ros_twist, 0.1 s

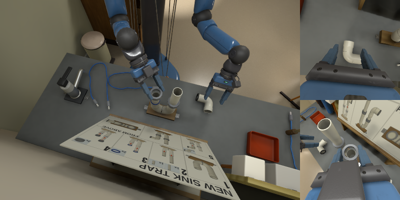R 600 -39 219, 65 42 -64, 55 -84 0, 49. L 592 254 87, 53 -25 -81, -34 -94 6, 69. Base. Camera 850 -79 767, -37 3 -93, 6 100 0

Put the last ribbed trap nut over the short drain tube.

right_twist: {linear: {x: 0.001, y: -0.001, z: -0.044}, angular: {x: 0.00, y: 0.00, z: 0.00}}
right_gripper: {position: 0.041}
left_twist: {linear: {x: 0.000, y: 0.000, z: 0.000}, angular: {x: 0.00, y: 0.00, z: 0.00}}
left_gripper: {position: 0.069}
cmd_vel: {linear: {x: 0.000, y: 0.000}, angular: {z: 0.00}}
